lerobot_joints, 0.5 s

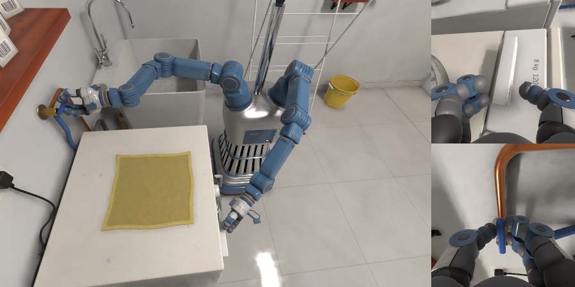R joints -72 -66 -74 90 8 -64 85, 289 -833 1047, 17 -98 2, 10 0 -100, 10, tips 0 -19 117, 16 11 116, -13 16 117. L joints -19 91 15 43 125 15 15, 697 -282 760, 64 -72 -28, 21 -19 96, 43, tips 0 34 108, 15 -32 110, -15 -32 110. Torso joints 19. Camera 936 -390 1615, -59 10 -80, 12 99 4
{"right_j1.pos": -71.9, "right_j2.pos": -66.0, "right_j3.pos": -74.0, "right_j4.pos": 90.0, "right_j5.pos": 8.3, "right_j6.pos": -64.5, "right_j7.pos": 85.0, "right_grip.pos": 9, "right_thumb_x.pos": 0.0, "right_thumb_y.pos": -19.4, "right_thumb_z.pos": 116.6, "right_index_x.pos": 16.1, "right_index_y.pos": 11.4, "right_index_z.pos": 115.9, "right_middle_x.pos": -13.4, "right_middle_y.pos": 15.7, "right_middle_z.pos": 117.5, "left_j1.pos": -18.8, "left_j2.pos": 91.4, "left_j3.pos": 14.6, "left_j4.pos": 43.2, "left_j5.pos": 125.3, "left_j6.pos": 14.6, "left_j7.pos": 15.1, "left_grip.pos": 38, "left_thumb_x.pos": 0.0, "left_thumb_y.pos": 33.6, "left_thumb_z.pos": 108.3, "left_index_x.pos": 15.2, "left_index_y.pos": -32.1, "left_index_z.pos": 109.8, "left_middle_x.pos": -15.2, "left_middle_y.pos": -32.1, "left_middle_z.pos": 109.8, "t1.pos": 19.0}

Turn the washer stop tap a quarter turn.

{"right_j1.pos": -68.4, "right_j2.pos": -64.1, "right_j3.pos": -73.3, "right_j4.pos": 97.8, "right_j5.pos": 11.0, "right_j6.pos": -69.6, "right_j7.pos": 82.4, "right_grip.pos": 47, "right_thumb_x.pos": 0.0, "right_thumb_y.pos": -40.8, "right_thumb_z.pos": 115.8, "right_index_x.pos": 15.0, "right_index_y.pos": 38.6, "right_index_z.pos": 116.7, "right_middle_x.pos": -14.8, "right_middle_y.pos": 38.1, "right_middle_z.pos": 117.3, "left_j1.pos": -19.4, "left_j2.pos": 95.3, "left_j3.pos": 18.4, "left_j4.pos": 36.0, "left_j5.pos": 114.7, "left_j6.pos": 11.2, "left_j7.pos": 22.7, "left_grip.pos": 23, "left_thumb_x.pos": 0.0, "left_thumb_y.pos": 24.4, "left_thumb_z.pos": 107.8, "left_index_x.pos": 15.2, "left_index_y.pos": -23.2, "left_index_z.pos": 109.4, "left_middle_x.pos": -15.2, "left_middle_y.pos": -23.2, "left_middle_z.pos": 109.4, "t1.pos": 19.1}
